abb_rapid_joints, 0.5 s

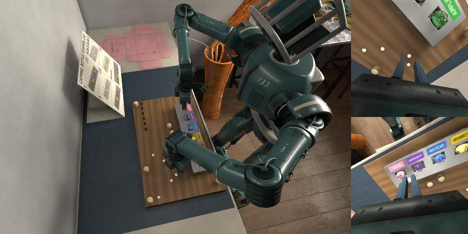R joints 108 38 -113 124 -84 73 -86, 354 -124 99, 0 -1 -100, 20 98 -1, 9. L joints 106 38 -119 102 -81 69 -91, 459 177 70, 0 1 -100, -51 86 1, 24. Torso joints 369. Base. Camera 551 572 914, -14 -61 -78, -98 22 0
T_ROB_R: MoveAbsJ [107.8,37.8,-112.9,123.8,-84.5,73.1,-86.1], vmax, fine, tool0;
T_ROB_R: g_MoveTo 9.4;
T_ROB_L: MoveAbsJ [105.8,38.1,-119.1,101.9,-81.2,69.4,-90.6], vmax, fine, tool0;
T_ROB_L: g_MoveTo 24.2;
Set_torso [368.5];
Set_base [0.0,0.0,0.0];

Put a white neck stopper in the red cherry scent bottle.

T_ROB_R: MoveAbsJ [106.4,31.6,-110.9,122.1,-84.0,72.7,-81.3], vmax, fine, tool0;
T_ROB_R: g_MoveTo 7.1;
Set_base [-0.1,-0.1,0.0];
